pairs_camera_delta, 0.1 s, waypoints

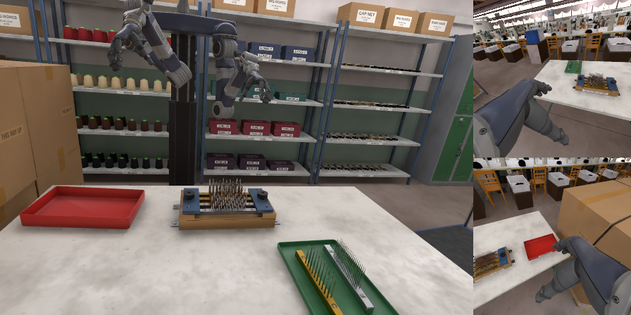R -332 -309 860, 38 92 10, -62 33 -71, 96, tips 15 -12 123, 21 106 124, 4 106 125, -13 107 122, -28 104 102. L 63 -245 1095, -32 93 -16, -73 -14 67, 96, tips 15 12 123, 21 -106 124, 4 -106 125, -13 -107 122, -28 -104 102. Base. Camera 417, 8 -94 -33

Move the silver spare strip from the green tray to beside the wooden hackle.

R: position x=+0 y=+1 z=-1 rotation rx=+0.1 ry=+0.0 rz=+0.1 | L: position x=+0 y=+1 z=-1 rotation rx=+0.1 ry=+0.0 rz=+0.1 | base forward=+31 left=+21 turn_left=-1.6
